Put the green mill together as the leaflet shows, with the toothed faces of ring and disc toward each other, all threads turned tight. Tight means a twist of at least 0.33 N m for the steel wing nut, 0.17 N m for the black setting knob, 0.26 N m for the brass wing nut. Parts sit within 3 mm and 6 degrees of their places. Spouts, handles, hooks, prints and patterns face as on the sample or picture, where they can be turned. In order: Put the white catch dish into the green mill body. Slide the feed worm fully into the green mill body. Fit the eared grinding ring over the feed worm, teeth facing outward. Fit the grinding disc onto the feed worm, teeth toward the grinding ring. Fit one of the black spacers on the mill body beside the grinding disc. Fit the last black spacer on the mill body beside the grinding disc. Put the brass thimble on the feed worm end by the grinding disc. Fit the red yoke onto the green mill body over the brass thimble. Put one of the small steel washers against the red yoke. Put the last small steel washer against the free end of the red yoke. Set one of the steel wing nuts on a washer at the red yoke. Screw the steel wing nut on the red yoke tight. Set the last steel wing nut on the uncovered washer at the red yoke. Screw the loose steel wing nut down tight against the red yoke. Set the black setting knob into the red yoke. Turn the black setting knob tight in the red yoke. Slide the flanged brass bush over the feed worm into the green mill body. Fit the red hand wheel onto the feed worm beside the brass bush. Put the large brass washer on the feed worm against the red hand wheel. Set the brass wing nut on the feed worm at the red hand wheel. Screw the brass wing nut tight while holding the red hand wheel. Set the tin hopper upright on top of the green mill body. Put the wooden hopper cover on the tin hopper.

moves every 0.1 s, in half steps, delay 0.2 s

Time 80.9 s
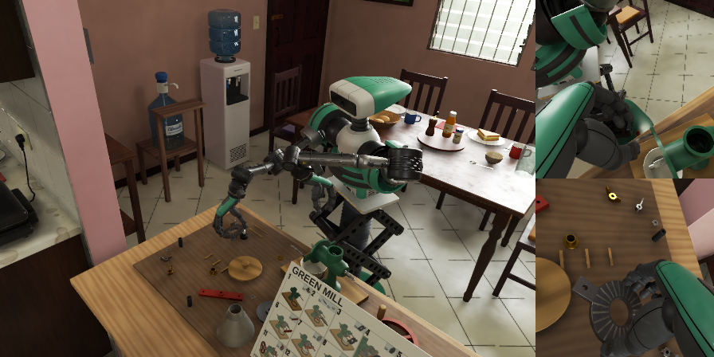C531 R478728534539591484408538489082t515499625i522595625m504596626r488591622l473590609e517701619 L554681507515596475419497441026t515474625i524433625m506433625r490460566l479461559e604627491

R536480500493518468500e492494510
R538480502492520466500e493498512
R538478502490520466500e495500514 L500498502
R540480504493518468500e495504518
R540482504493518468500e495506518
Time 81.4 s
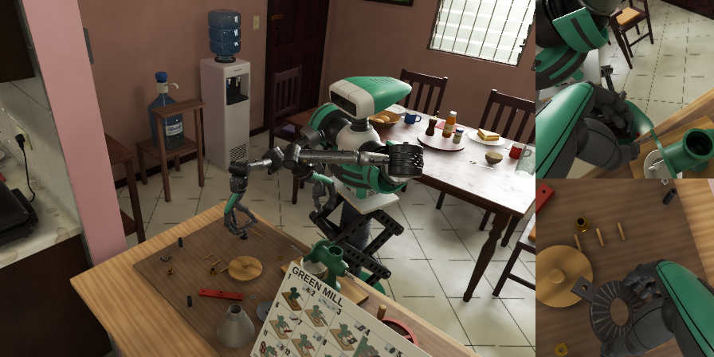C531 R488723533558576471420561499082t515499625i522595625m504596626r488591622l473590609e515701621 L554681506515596475419497441026t515474625i524433625m506433625r490460566l479461559e604627491

R538484502493518468500m499498500e495508520
R538482500490520466500e497510522
R540482502492520466500e499512524
R542482502493518468500e499514526
R542482502493518468500e499516528
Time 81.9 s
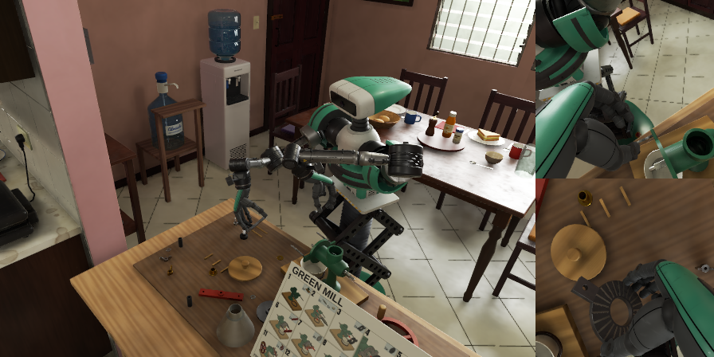C531 R500718533572552453444583506082t515499625i521595625m503596626r488591622l473590609e514703627 L554681507515596475419497441026t515474625i524433625m506433625r490460566l479461559e604627491

R542482502491518468500e501518530
R542482502491518468500e501518532
R542484502492518466500e503518532
R546486498492518466500e511528526
R550488494493518468500
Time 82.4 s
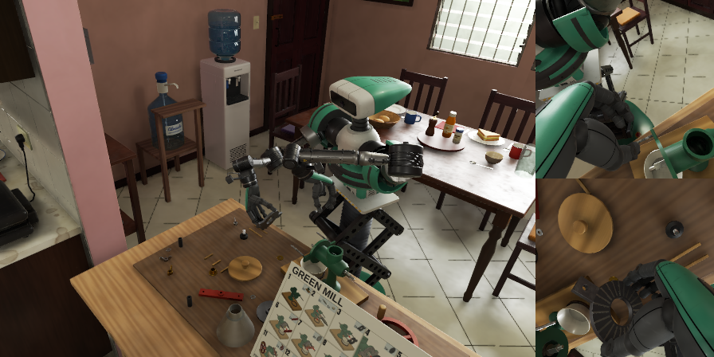C531 R510713533574529439468595507082t515499625i521595625m503596626r488591622l473590609e515708635 L554681507515596475419497441026t515474625i524433625m506433625r490460566l479461559e604627491

R559496483493518468500
R567506469493518470500e528536507
R568522451493512478500e512514501
R563534441495506488500e503500488
R548536446e507500478
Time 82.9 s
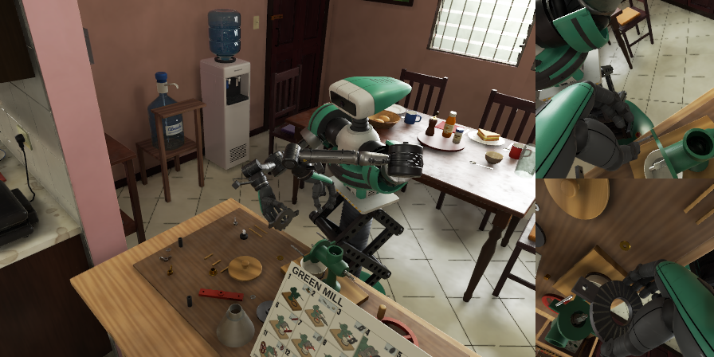C531 R526712526567503426498600503082t515499625i521595625m503596626r488591622l473590609e520716637 L554681507515596475419497441026t515474625i524433625m506433625r490460566l479461559e604627491

R534528458500502498500e511504475
R517514477t501517501i500481500m500497500
hold
hold
hold
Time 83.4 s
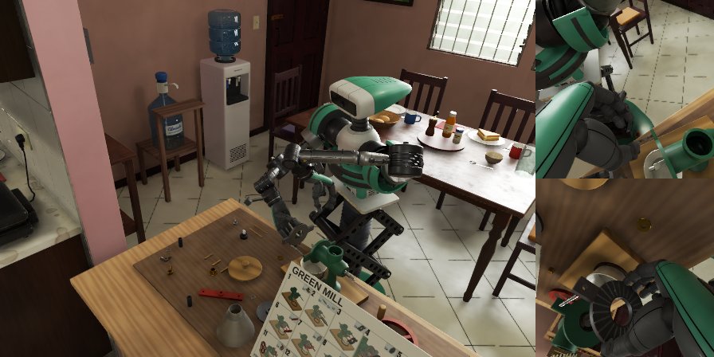C531 R534718517566501425501600502081t515499625i522595625m503596626r488591622l473591609e522716633 L554681506515596475419497441026t515474625i524433625m506433625r490460566l479461559e604627491

hold
hold
R508500494
R515500487
R519498483
R517498485500502498500
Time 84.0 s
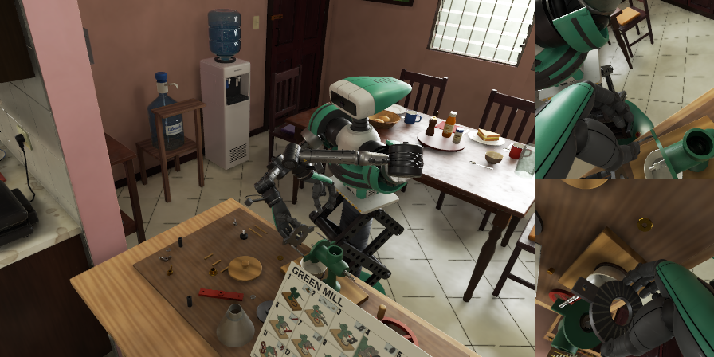C531 R536718515566501425501600502081t515499625i522595625m503596626r488591622l473591609e522716632 L554681507515596475419497441026t515474625i524433625m506433625r490460566l479461559e604627491

R512498491
hold
hold
hold
R504498498498500500500
R508498494
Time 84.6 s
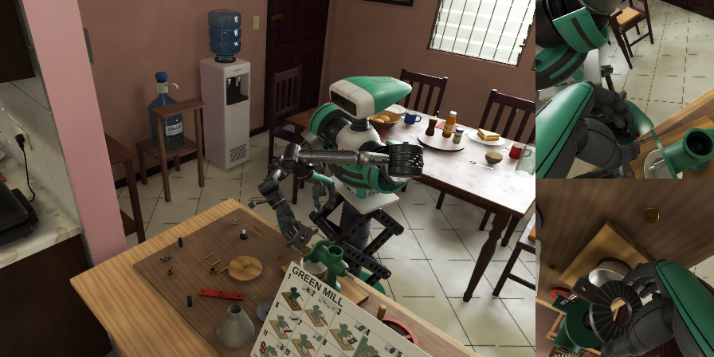C531 R538718514566500425502600502081t515499625i522595625m503596626r488591622l473591608e523717630 L554681507515596475419497441026t515474625i524433625m506433625r490460566l479461559e604627491

R508498492
R506498492
hold
hold
hold
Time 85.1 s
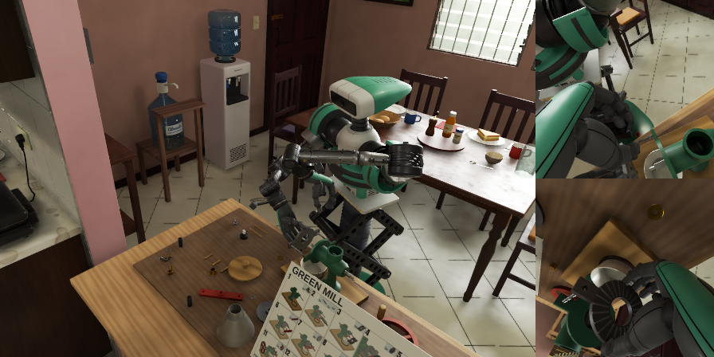C531 R539718512566500425502600501081t515499625i523595625m503596626r488591622l473591608e523717629 L554681507515596475419497441026t515474625i524433625m506433625r490460566l479461559e604627491

R510498490
R517498477
R523498469t502517501i498481501m501498501
R524498467
R525498469500502500500
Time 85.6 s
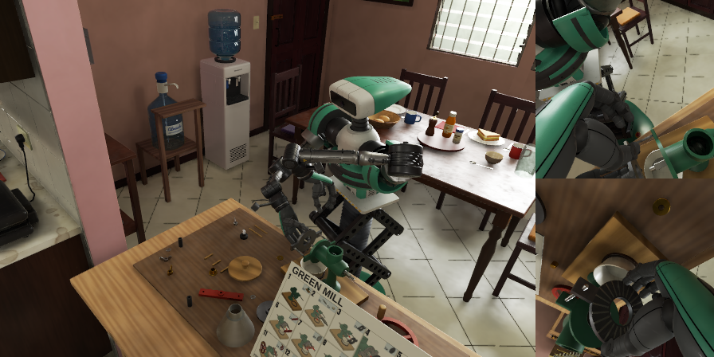C531 R542718508566500425502600501081t515499625i522595625m503596626r488591622l473591608e524716626 L554681507515596475419497441026t515474625i524433625m506433625r490460566l479461559e604627491

R523498471
R523498471e499484476
R523498469e491476478
R519498475e489476482
R515498481e493484486
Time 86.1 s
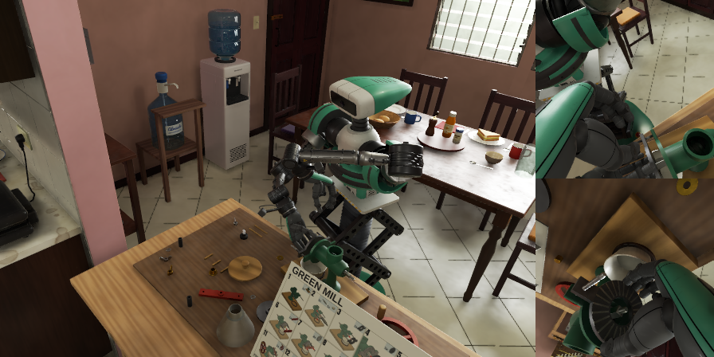C531 R548718500565500424502600501081t515499625i522595625m504596627r488591622l473591608e525713619 L554681507515596475419497441026t515474625i524433625m506433625r490460566l479461559e604627491

Re498490492
hold
hold
R502498498
Rt501512501i499485501
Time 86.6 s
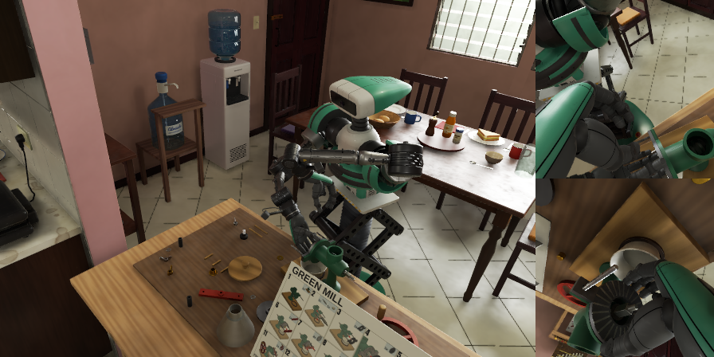C531 R550718498565500424502600501081t515499625i522595625m504596627r488591622l473591608e525711617 L554681507515596475419497441026t515474625i524433625m506433625r490460566l479461559e604627491

Rt500504501i499495501m500499500l500501500
Rt500499500i500501500m500501500r500501500
Rt500499500i500501500m500502500r500502500
Rt500498500i500501500m500502500r500503500l500502499
Rt500497500i500501500m500502500r500503500l500503499
Rt500494499i500505500m500506500r500507500l500506497
Rt500495499i499504501m500506500r500509500l500509496
Rt500496499i499504500m500504499r500509500l500508496
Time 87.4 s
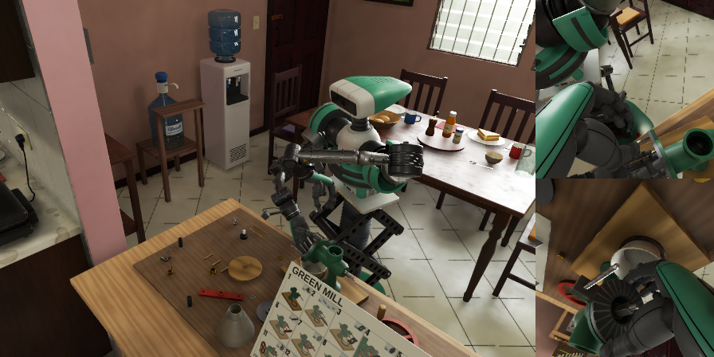C531 R550718497565500424502600501091t515494625i522601625m503600627r487596622l472596607e525711617 L554681507515596475419497441026t515474625i524433625m506433625r490460566l479461559e604627491

Rt500497499
hold
hold
hold
hold
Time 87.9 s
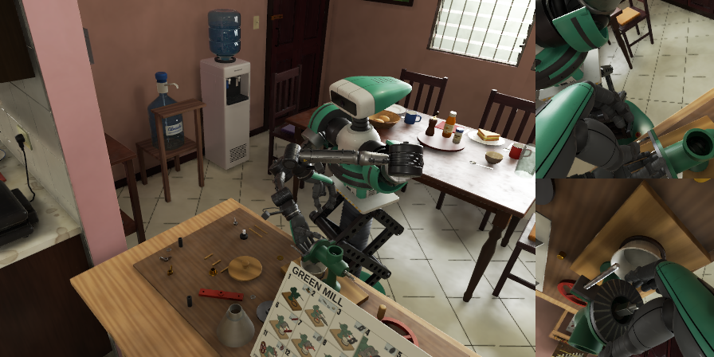C531 R550718497565500424502600501096t515490624i521604625m503604626r487605622l472604603e525711617 L554681507515596475419497441026t515474625i524433625m506433625r490460566l479461559e604627491

R489500517
R478500533
R466500548
R462500552500498500500
R456498552502496504500
R456494544504496508500
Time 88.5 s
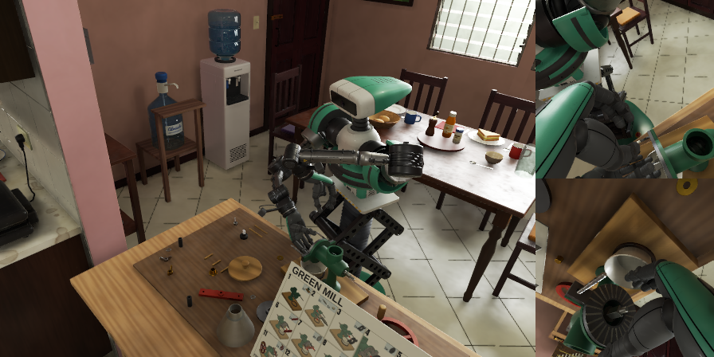C531 R544718506565500424502600502096t515490623i521604625m503604626r487605622l472604603e522712625 L554681507515596475419497441026t515474625i524433625m506433625r490460566l479461559e604627491

R471494527
hold
hold
hold
R500500500500500502500
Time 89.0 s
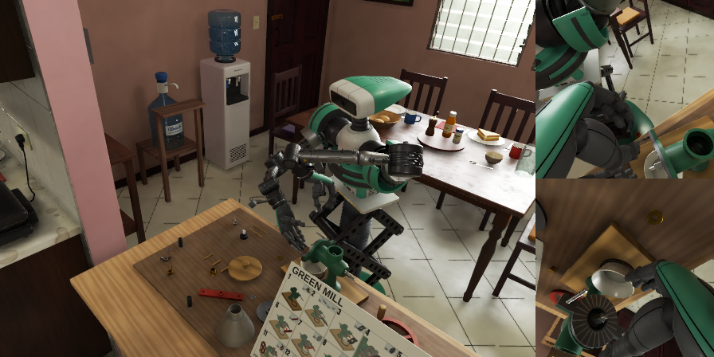C531 R537718512566504425498600504096t515490623i521604625m503604626r487605622l472604603e519711629 L554681507515596475419497441026t515474625i524433625m506433625r490460566l479461559e604627491

hold
Rm501501499r500499500
Rt500499500i501501500r500480500l500492504
Ri502501500m502502500r501448485l503463505
Rt500499499r502441460l507440486
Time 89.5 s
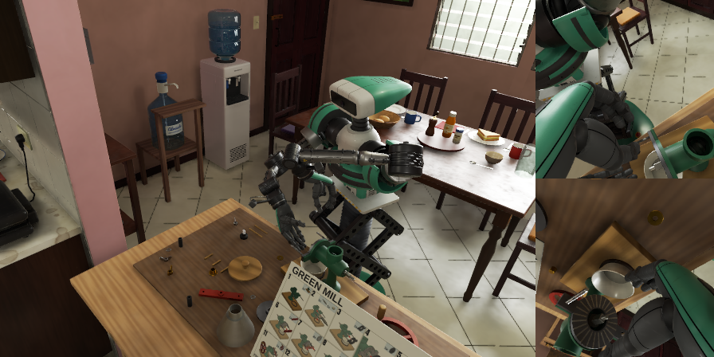C531 R537718512566504425497600504096t515490623i521605625m504605625r487604622l472603603e519711629 L554681507515596475419497441026t515474625i524433625m506433625r490460566l479461559e604627491

Rt500499500i502501500m502501500r502460447l506447457
Rr502487461l506475453
Rl501497472
Rr500500495l500501494
R494498504500498502500t500507501i500497501m500497500l500501498
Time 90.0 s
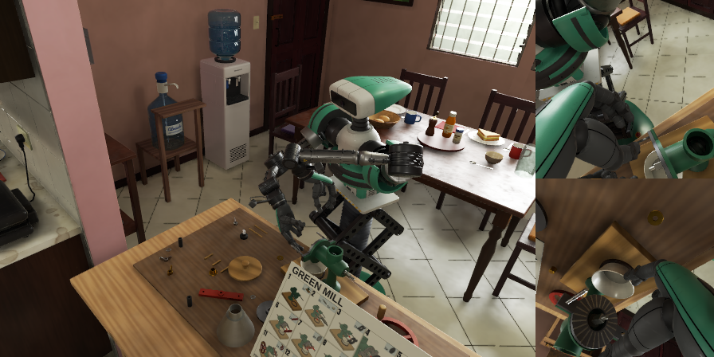C531 R537718512566504425497600504096t515488623i524605625m506606625r490540569l479538564e519711629 L554681507515596475419497441026t515474625i524433625m506433625r490460566l479461559e604627491

R467492526507494512500t500512501i500491500m500491500l500500498
R434488549513490521500t500515501i500488500m500488500
R415484562515488527500t500513500i500490499m500488500
R411484564515488529500t500513500i500490500m500488500e461448526
R413482562515488531500t500514500i500487500m500488500e463446526
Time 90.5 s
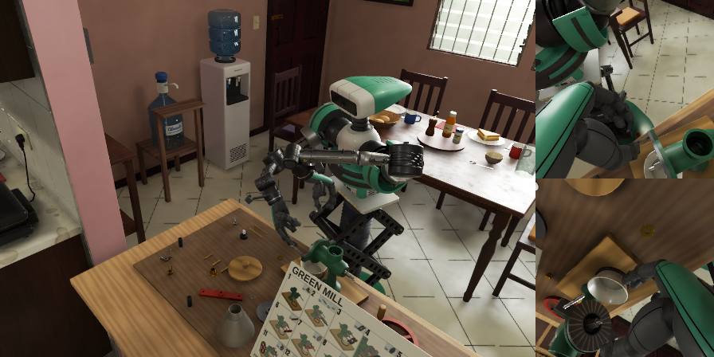C531 R529717518569516429487599509078t515501624i524593625m506596625r490540566l479539560e514706633 L554681507515596475419497441026t515474625i524433625m506433625r490460566l479461559e604627491

R415482562517486531500t500508500i500487500m500488500
R415484562517486529500t500505500i500495500m500490500
R415484562515486529500t500502500i500496500m500495500
R415484562515488531500t500501500i500499500m500499500
R415484562517488531500t500508499i500494499m500497499r500501499l500500499
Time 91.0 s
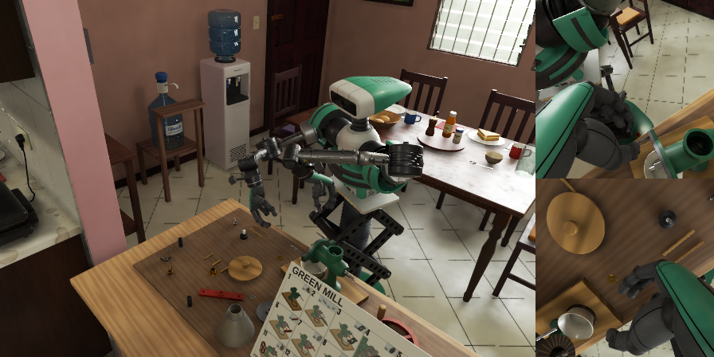C531 R504714537568546443457588520047t515516624i524578625m506578625r490540566l479539560e506693639 L554681507515596475419497441026t515474625i524433625m506433625r490460566l479461559e604627491

R417484560517488531500t500501500i500499500m500499500r500501500l500501500
R417486560515486529500t500508499i500496500m500495499r500500499l500500499
R417486560515486529500t500497501i500502501m500500501r500500501l500500501
R417486562517488529500e491460522
R417486562517488531500i500502500e491460522
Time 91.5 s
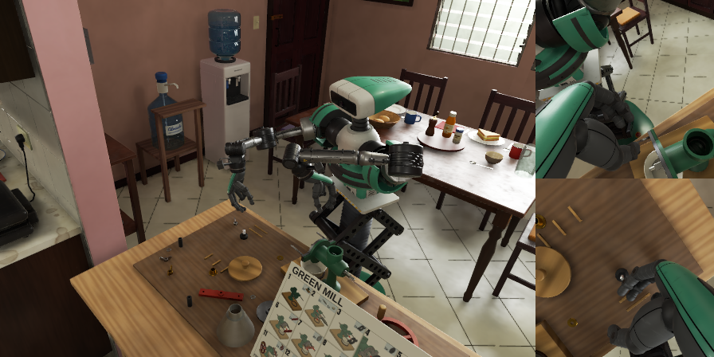C531 R483711552559568457435572525038t515522624i524574625m506575625r490540565l479539559e503683644 L554681507515596475419497441026t515474625i524433625m506433625r490460566l479461559e604627491

R417486562515488531500t500498500m500501500
R417486562515488531500
R419486560515488531500l501500499
R419486560515488531500
R419488560517488529500
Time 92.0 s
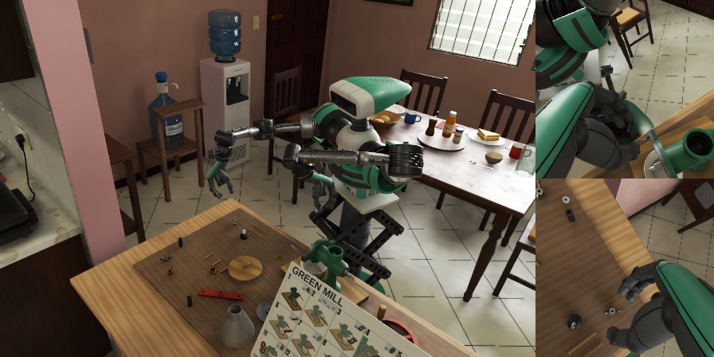C531 R458708570538589475414544525044t515517625i524576625m506576625r490540566l479539560e501675650 L554681507515596475419497441026t515474625i524433625m506433625r490460566l479461559e604627491

R419488562517488531500
R419490562515488531500e501484528
R419488562515488531500e501484528
R421488560515488529500e501486522
R434492551513490525500
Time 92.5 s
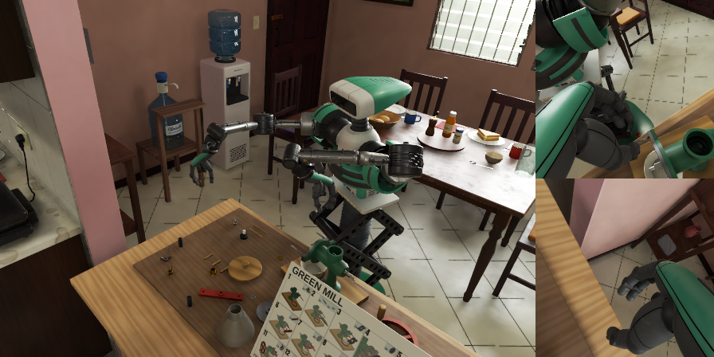C531 R438705585517598490404519520044t515517625i524576625m506576625r490540566l479539559e501671655 L554681507515596475419497441026t515474625i524433625m506433625r490460566l479461559e604627491

R448494538509492520500
R471498521505496512500
R490500506502498506500
hold
hold
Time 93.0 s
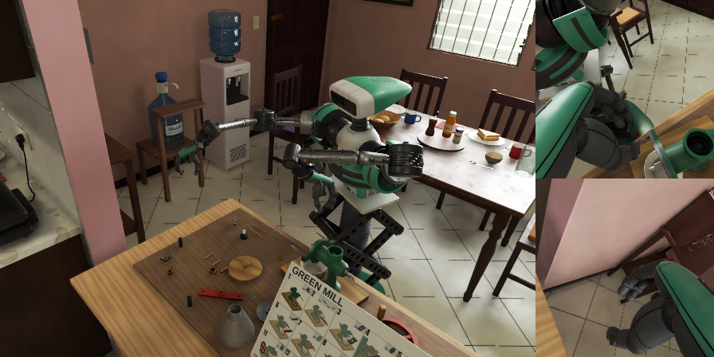C531 R424704595500600500401500514044t515517625i524576625m506576625r490540566l479539559e501670659 L554681507515596475419497441026t515474625i524433625m506433625r490460566l479461559e604627491

hold
hold
B500500503
B498501510
B496503521
B494505533
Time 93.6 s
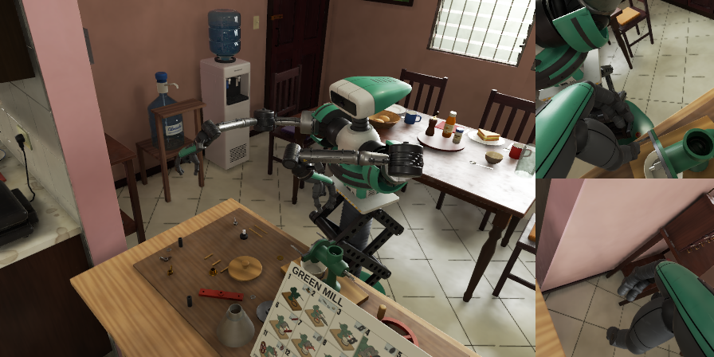C531 R424704594500600500401500513044t515517625i524576625m506576625r490540566l479539559e501670657 L554681506515596475420497441026t515474625i524433625m506433625r490460566l479461559e605627491

B492507544
B490508554
B488509563
B487509570
B486510576
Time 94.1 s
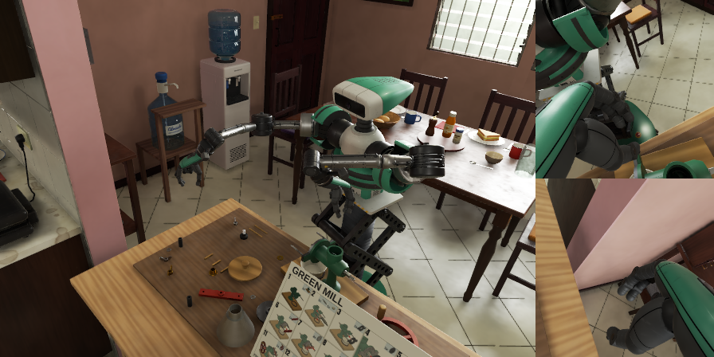C531 R432704566500600500400500498044t515517625i524576625m506576625r490540566l479539559e499670638 L574681498519596478429497429026t515474625i524433625m506433625r490460566l479461559e630627491

B485510580
B485511582
B485511582
B485511581
B485510579
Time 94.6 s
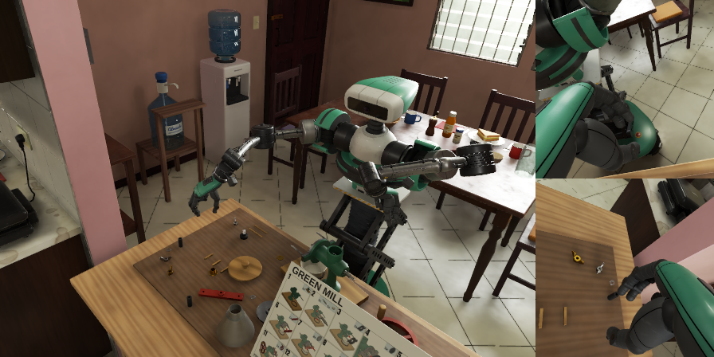C531 R463704513500600500405500468044t515517625i524576625m506576625r490540566l479539559e504670605 L618681492524596485454497411026t515474625i524433625m506433625r490460566l479461559e670627501

B486510574
B487509567
B489508559
B491507551
B493506541
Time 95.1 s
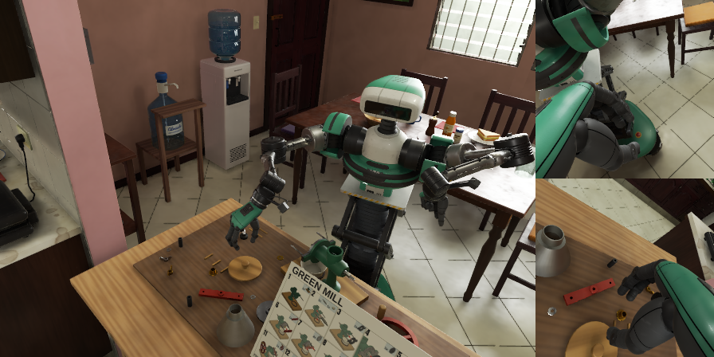C531 R499704478500600500417500445044t515517625i524576625m506576625r490540566l479539559e515670577 L655681498527596491478497402026t515474625i524433625m506433625r490460566l479461559e703627519

B495504529
B497502517
hold
hold
hold
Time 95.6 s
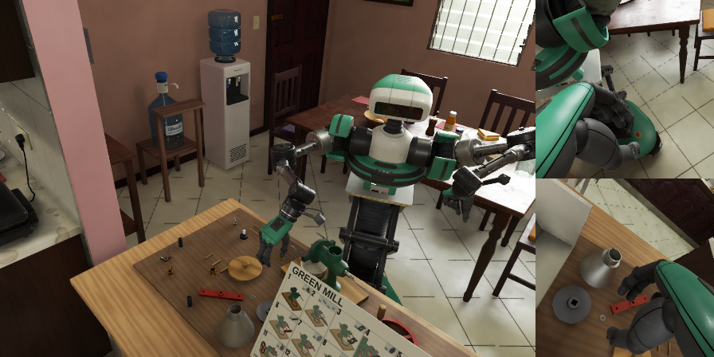C531 R515704468500600500422500437044t515517625i524576625m506576625r490540566l479539559e521670568 L668681502528596494488497401026t515474625i524433625m506433625r490460566l479461559e713627528

hold
hold
hold
hold
hold
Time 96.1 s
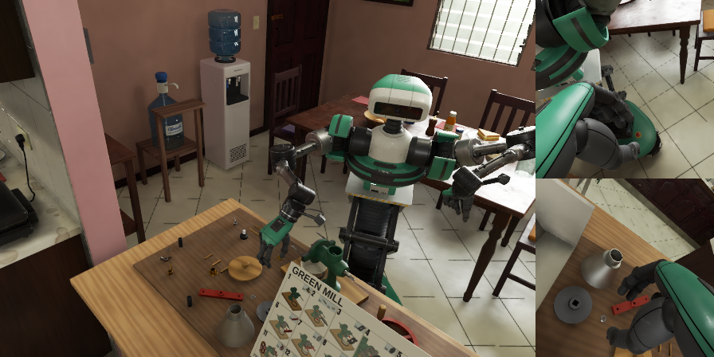C531 R514704468500600500422500437044t515517625i524576625m506576625r490540566l479539559e521670568 L668681502528596494488497401026t515474625i524433625m506433625r490460566l479461559e713627528

R498518496
R498542490
R497568482
R495584476
R493596474500498500500
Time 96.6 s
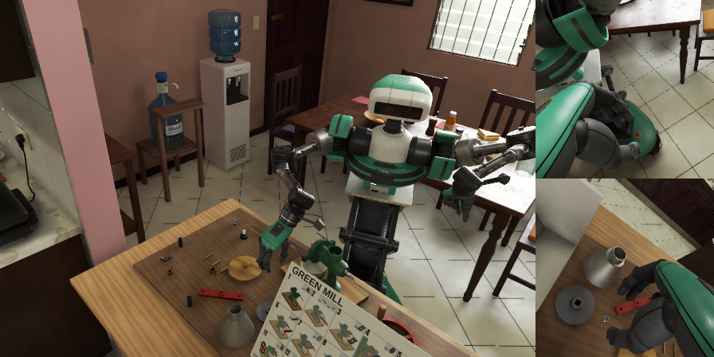C531 R513714465500600500422500437044t515517625i524576625m506576625r490540566l479539559e522673567 L667681502528596494488497401026t515474625i524433625m506433625r490460566l479461559e713627528

R493594476
R493576480
R495554486
R498528492
hold
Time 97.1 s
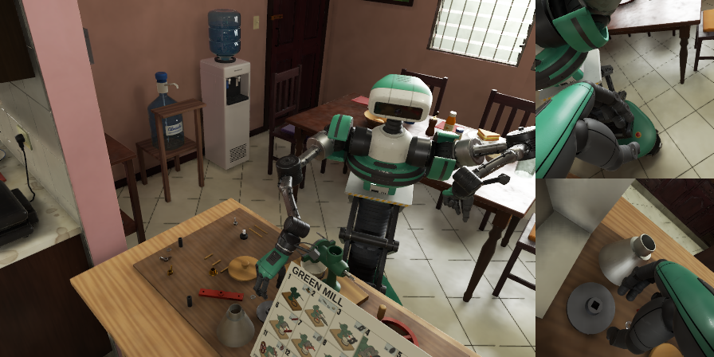C531 R512733460500600500423500437044t515517625i524576625m506576625r490540566l479539559e528682562 L667681502528596494487497401026t515474625i524433625m506433625r490460566l479461559e713627528

hold
R500498502
R500500500
R502514492
R505530482
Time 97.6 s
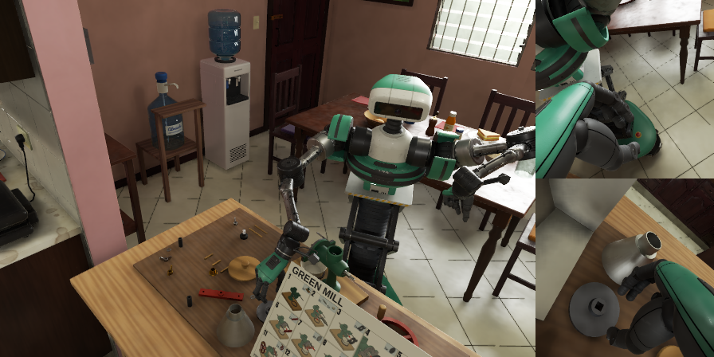C531 R512734460500600500423500437044t515517625i524576625m506576625r490540566l479539559e529682562 L667681502528596494488497401026t515474625i524433625m506433625r490460566l479461559e713627528

R505546478
R503554480
R502548490
R500532496
R500516500
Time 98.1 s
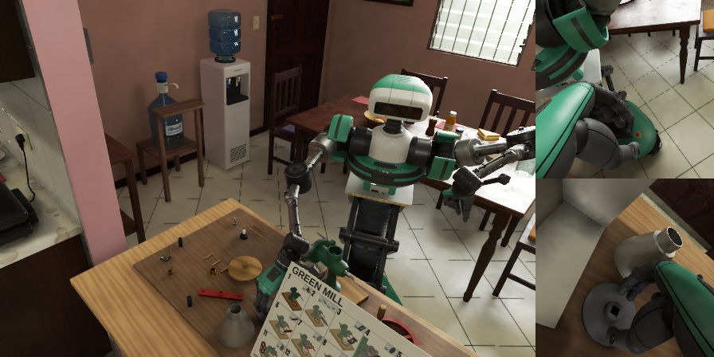C531 R513746456500600500423500437044t515517625i524576625m506576625r490540566l479539559e537686557 L668681502528596494488497401026t515474625i524433625m506433625r490460566l479461559e713627528

hold
hold
hold
R500508500i500501500
R500510502
R500510502
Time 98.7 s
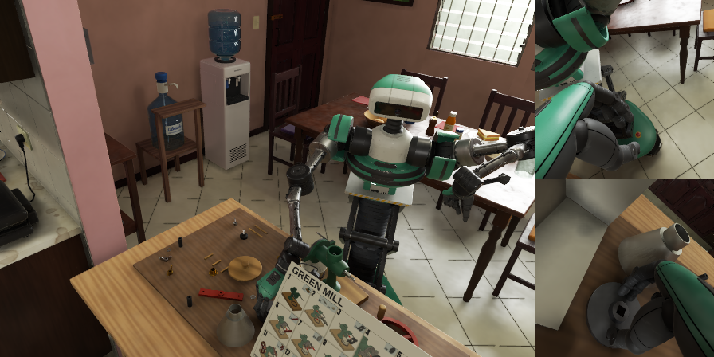C531 R513746455500600499423499437044t515517625i524576625m506576625r490540566l479539559e538686556 L668681502528596494488497401026t515474625i524433625m506433625r490460566l479461559e713627528

hold
Ri500502501
hold
Rt500503500i500499501m500498501
Rt500505500i500495500m500495500
Rt500505500
Rt500505500i500494500m500494500
Rt500505500m500495500
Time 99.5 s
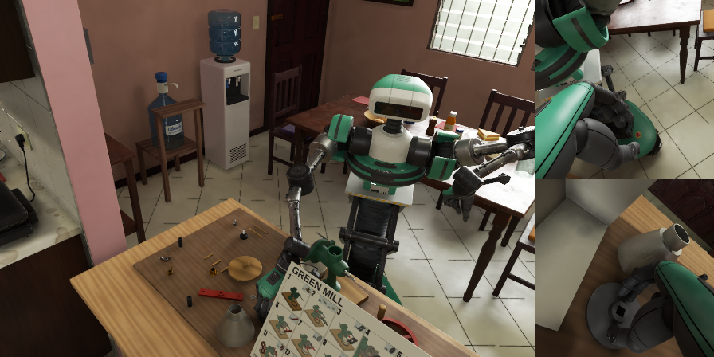C531 R512746455499600499423499437038t515520625i524574626m506572625r490540566l479539559e538687557 L668681502528596494488497401026t515474625i524433625m506433625r490460566l479461559e713627528

Rt500505500i500494500m500495500
Rt500505500i500493500m500495500
Rt500505500i500493500m500495500
Rt500506500i500492499m500495500
Rt500500499i499491499m500495500
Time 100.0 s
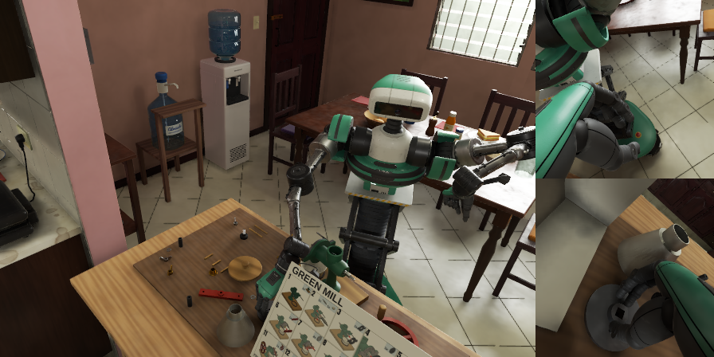C531 R512746455499600499423499437026t515526625i524570626m506564625r490540566l479539559e537686557 L668681502528596494488497401026t515474625i524433625m506433625r490460566l479461559e713627528

Ri499492499m500499499
Ri500494500
Rt500506499i500499499m500498499
Rt501513498i499497499m500495499r500500497l500500498
Rt501519496i499495498m500493498
Ri499493498m499492497r500500497l501500497
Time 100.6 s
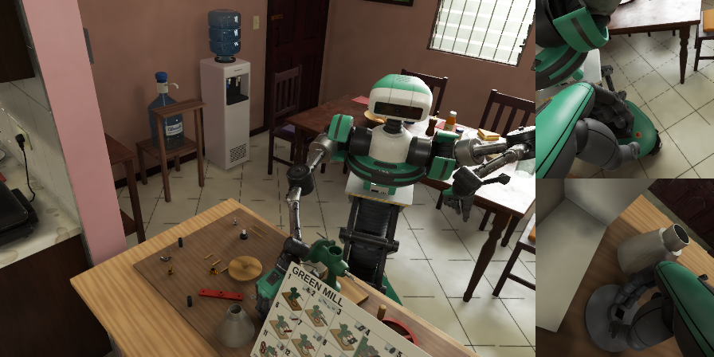C531 R512746455499600499423499437021t515527624i524563625m506563625r490540566l479539559e538687556 L668681502528596494488497401026t515474625i524433625m506433625r490460566l479461559e713627528

Ri499492498m499491497r500500497
Rr500500497l501501497
Rr500500497
hold
Rr500501497l500500498
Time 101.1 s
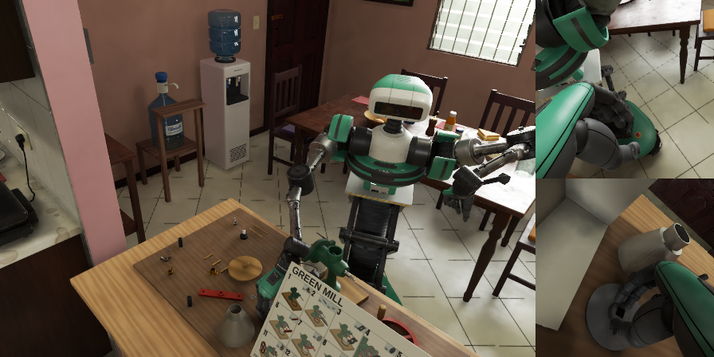C531 R513746455500600499423499437019t515529624i524562625m506563625r490540561l479540555e538686556 L668681502528596494488497401026t515474625i524433625m506433625r490460566l479461559e713627528

hold
R500504502e496494500
R500496502r500501498l500501498e494490502
R500486502
R500474502
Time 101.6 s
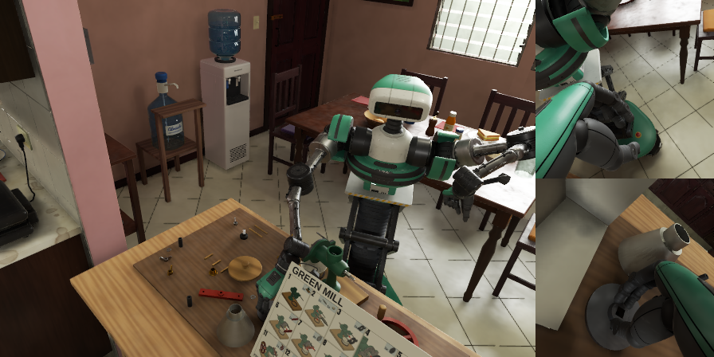C531 R513746455500600500423500437019t515529624i524562626m506563626r490541557l479541552e537686556 L667681502528596494488497401026t515474625i524433625m506433625r490460566l479461559e713627528

R500464500r499501499l500501499
R500462502t501516495i499492497m500490496
R494474508t501506498i499496499m500496499
R481484517r500501500
R465492530t499492504i501502502m501501503r500498510l501497509
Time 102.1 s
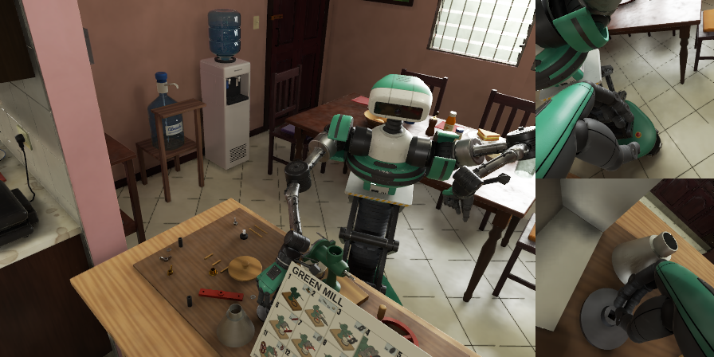C531 R512738456500600500423500437000t516544620i523555623m506553622r490542556l478542551e534683558 L668681502528596494488497401026t515474625i524433625m506433625r490460566l479461559e713627528

R456496540t499494504i501501502m501500503
R450498546t499496503i501500501m500499502
R466500534t500502501i500496500m500496500
R485500515t500504500i500495500m500497500
Rt500505500
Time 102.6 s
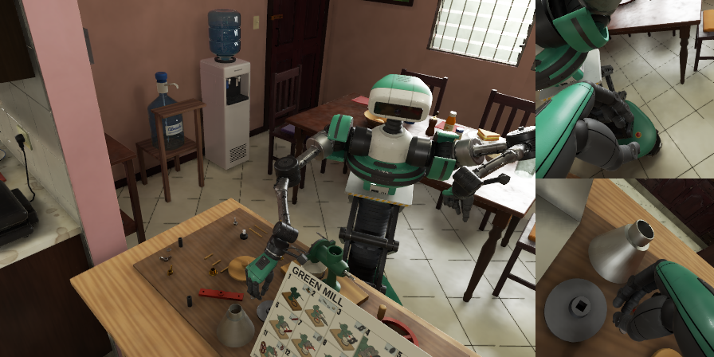C531 R502738465500600500423500437000t515538624i524555625m506552625r490540566l479539559e524683567 L667681502528596494488497401026t515474625i524433625m506433625r490460566l479461559e713627528

Rt500505498i500499499m500497499
R498500504t501511496i499496498m499494497r500500497l500501498
R490500510l501500497
R477500521t500504499i500499500m500498499r500500497l501500497
R464498534r500500497l501500498
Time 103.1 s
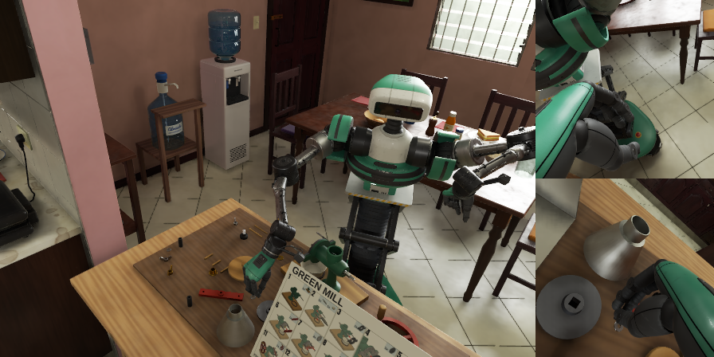C531 R500738466500600500423500437000t515543624i524551625m506550625r490540563l479539557e523683568 L667681502528596494488497401026t515474625i524433625m506433625r490460566l479461559e713627528

R452498544t500503499l500501498
R448500548r500501498
R450500548
R450500546
R450498546
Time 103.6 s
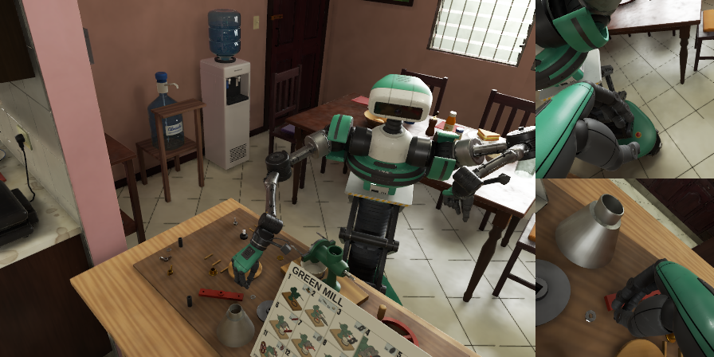C531 R488738478500600500423500437000t515542624i524552625m507550625r490541561l479540555e516684578 L667681502528596494488497401026t515474625i524433625m506433625r490460566l479461559e713627528

R452500548
R454498550e476488545
R454500552
R454498552
R456498554
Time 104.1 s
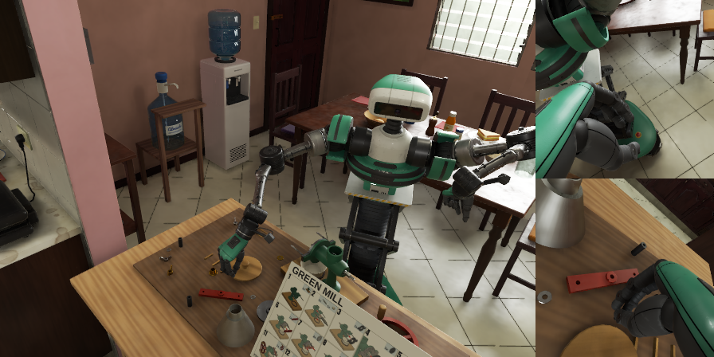C531 R477738489500600500423500437000t515542624i524552625m507550625r490541561l479540555e510682589 L667681502528596494488497401026t515474625i524433625m506433625r490460566l479461559e713627528

R460498554
R461500556
R461500556
R461498556
R462502554
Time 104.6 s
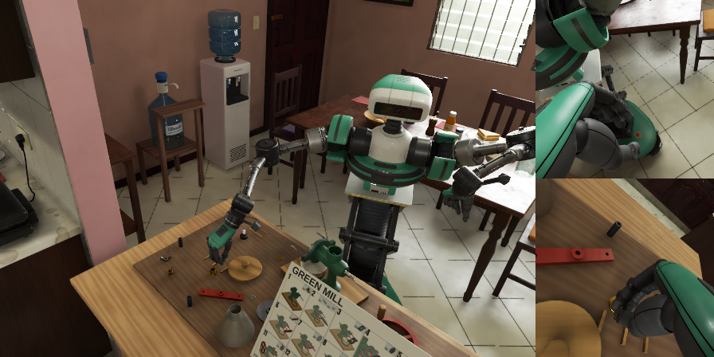C531 R465738504500600500423500437000t515542624i524552625m507550625r490541561l479540555e506680602 L667681502528596494488497401026t515474625i524433625m506433625r490460566l479461559e713627528

R466504548
R476510535
R487516517
R496522504
R500524498
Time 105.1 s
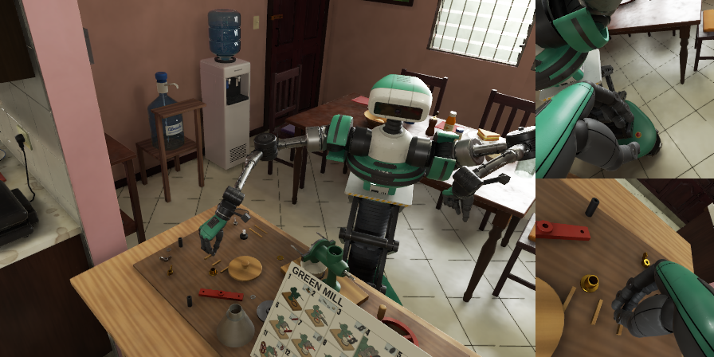C531 R458740513500600500423500437000t515542624i524552625m507550625r490541561l479540555e505679609 L667681502528596494488497401026t515474625i524433625m506433625r490460566l479461559e713627528

R502518500
R502508500
hold
hold
hold
